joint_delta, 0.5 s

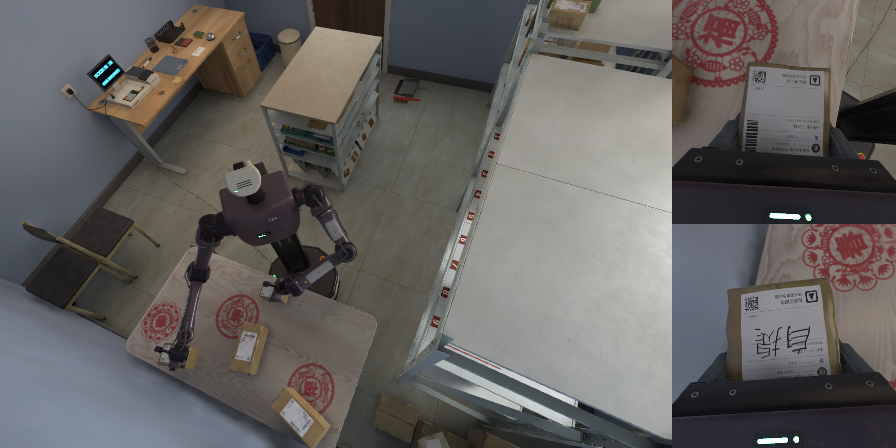R joints 8 35 12 70 7 -90 90, 406 -644 129, -23 -47 -85, -90 44 0, 102. L joints 46 16 -91 92 -53 -14 29, 248 -129 89, -29 -49 -82, -86 51 0, 83. Torso joints 802. Base. Camera 885 157 1748, -48 9 -87, 32 94 -8

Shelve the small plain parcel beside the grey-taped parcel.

R399474558687442493404490 L469624538634577404637491 B500500500
